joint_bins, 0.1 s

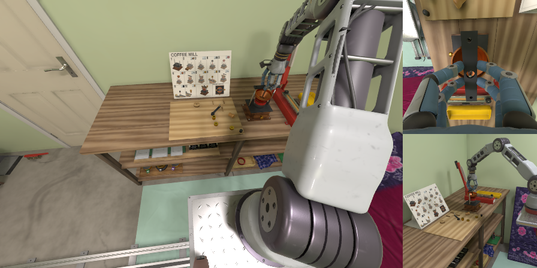R joints 22 49 74 0 57 -23, 822 -258 212, -1 1 -100, 100 0 -1, 20, tips 18 -17 146, 18 19 147, -18 20 146, -18 -17 146. Torso joints 550. Base. Head -6 54. Camera 195 183 672, 58 -6 -81, -10 -99 0

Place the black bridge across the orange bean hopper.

128 129 128 128 127 128 10 128 128 128 128 128 128 128 128 128 128 128 128 128 128 128 128 128 128
